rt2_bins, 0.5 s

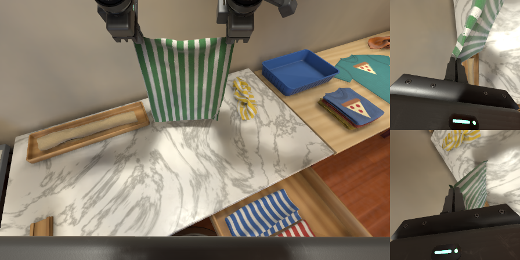R 586 -91 1227, 54 -1 -84, -84 0 -54, 2. L 589 148 1227, 54 -1 -84, -84 -1 -54, 2. Base. Head 0 54. Camera 123 0 1463, 58 0 -81, 0 -100 0

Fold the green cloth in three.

0 160 127 111 129 114 128 255 160 127 112 130 115 129 255 128 128 128 128 128
